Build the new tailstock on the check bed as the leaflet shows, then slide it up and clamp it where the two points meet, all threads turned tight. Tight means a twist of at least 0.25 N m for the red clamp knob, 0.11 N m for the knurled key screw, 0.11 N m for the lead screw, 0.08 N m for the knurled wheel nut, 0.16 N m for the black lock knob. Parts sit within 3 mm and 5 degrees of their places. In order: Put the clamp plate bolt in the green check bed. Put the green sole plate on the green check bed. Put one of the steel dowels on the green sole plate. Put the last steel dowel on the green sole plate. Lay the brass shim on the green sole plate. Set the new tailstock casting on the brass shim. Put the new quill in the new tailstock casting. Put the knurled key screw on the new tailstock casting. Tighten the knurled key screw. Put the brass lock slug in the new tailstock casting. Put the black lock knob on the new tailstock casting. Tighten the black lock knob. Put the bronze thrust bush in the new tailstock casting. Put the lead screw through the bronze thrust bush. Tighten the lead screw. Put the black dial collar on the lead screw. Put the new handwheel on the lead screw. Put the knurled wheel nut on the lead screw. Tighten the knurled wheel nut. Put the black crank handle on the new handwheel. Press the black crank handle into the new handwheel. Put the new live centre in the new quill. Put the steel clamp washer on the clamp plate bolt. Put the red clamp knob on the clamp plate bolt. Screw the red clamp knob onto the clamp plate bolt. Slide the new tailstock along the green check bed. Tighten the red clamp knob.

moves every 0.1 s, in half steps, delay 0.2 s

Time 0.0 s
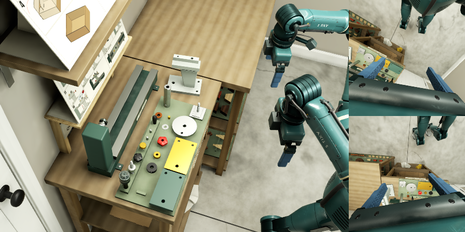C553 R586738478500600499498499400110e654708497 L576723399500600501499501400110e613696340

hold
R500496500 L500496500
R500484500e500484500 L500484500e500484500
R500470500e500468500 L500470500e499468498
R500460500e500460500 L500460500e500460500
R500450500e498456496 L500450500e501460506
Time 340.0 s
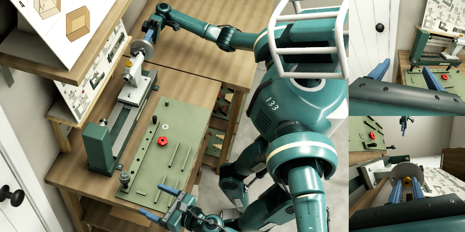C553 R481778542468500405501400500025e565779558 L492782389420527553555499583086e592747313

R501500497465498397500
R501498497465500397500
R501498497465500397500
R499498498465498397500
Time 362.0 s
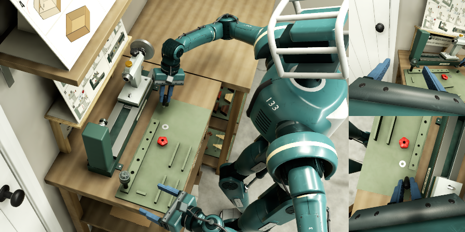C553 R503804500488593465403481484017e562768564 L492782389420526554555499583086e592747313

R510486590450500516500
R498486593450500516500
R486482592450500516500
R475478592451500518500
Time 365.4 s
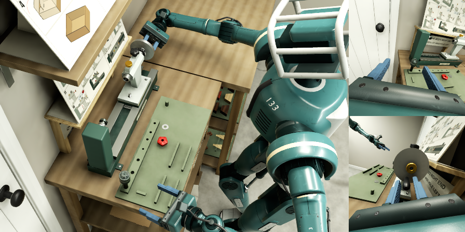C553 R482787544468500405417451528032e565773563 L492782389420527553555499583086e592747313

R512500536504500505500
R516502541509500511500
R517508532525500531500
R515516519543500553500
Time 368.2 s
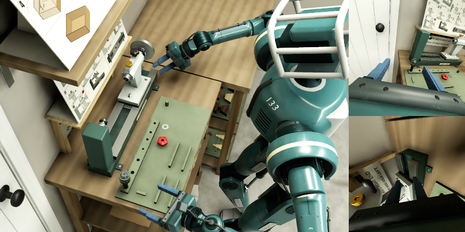C553 R494806540420559488559580498032e608769572 L492782389420527553555499583086e592747313

R490474498583480504500e464502503
R488468503582480503540e462498504
R484460509582482503540
R482450514582482503540
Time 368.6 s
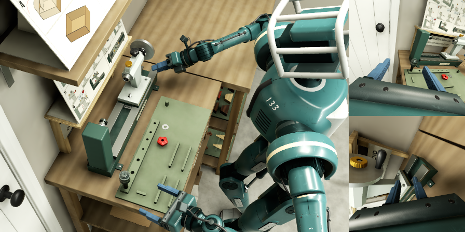C553 R492802537416553509549567556032e603772571 L492782389420527553555499583086e592747313

R479444521581482501535
R474442525575484501500
R469464523548490500500
R468494517
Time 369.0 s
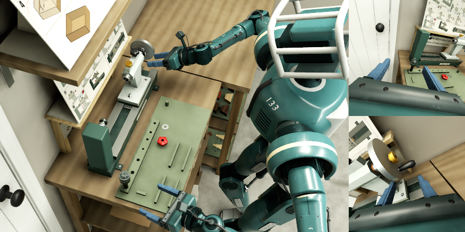C553 R488791540413541527537519591063e594768573 L492782389420527553555499583086e592747313

R473508512
R479508507
hold
R498500501500500500469
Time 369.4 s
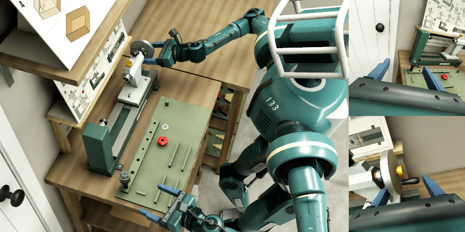C553 R481787544411534531532499595080e590768573 L492782389420527553555499583086e592747313

R498500501
hold
hold
hold
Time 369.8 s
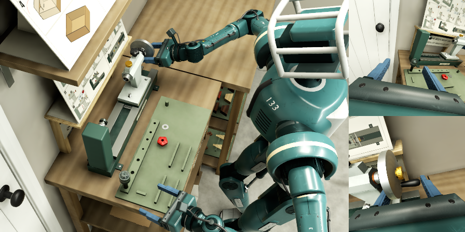C553 R480788545411534531532499595065e589768572 L492782389420527553555499583086e592747313

hold
hold
hold
hold
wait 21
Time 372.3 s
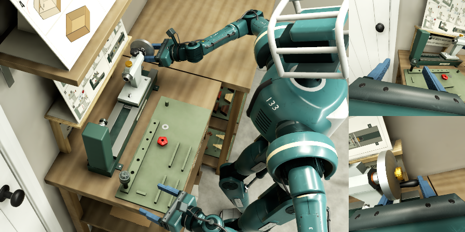C553 R479788545411534531533499594056e589769572 L492782389420527553555499583086e592747313

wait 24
R499500498500498500518
hold
hold
hold
R502500499
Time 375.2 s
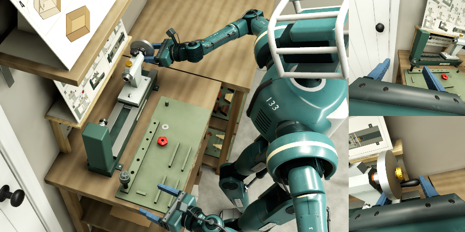C553 R479788545411534530532499595067e589768573 L492782389420527553555499583086e592747313

R510496498
R519494494
R530490489
R540488486
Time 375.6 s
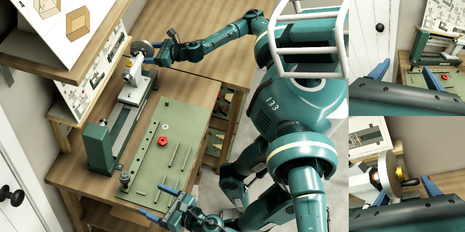C553 R480788545411534530532499595074e590768573 L492782389420527553555499583086e592747313

R552490483
R561492479
R553494481
R539498485
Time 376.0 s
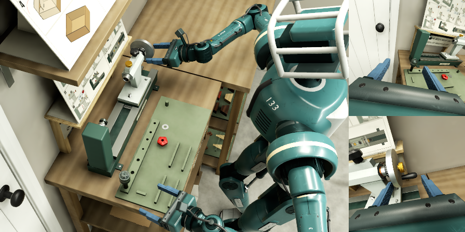C553 R489785542411534530532499595074e594763576 L492782389420527553555499583086e592747313

R521500493
hold
hold
hold
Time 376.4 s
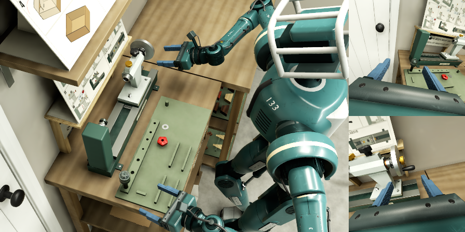C553 R498784539411534530532499595074e597757578 L492782389420527553555499583086e592747313

R500500500
B499498496
B497492484
B494484468
B492479457
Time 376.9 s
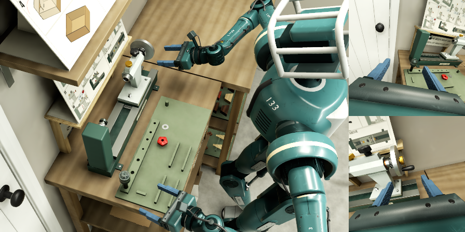C553 R499784539411534531533499595074e598757578 L492782389420527554556499583086e592747313

B492479458
B494484469
B497493487
hold
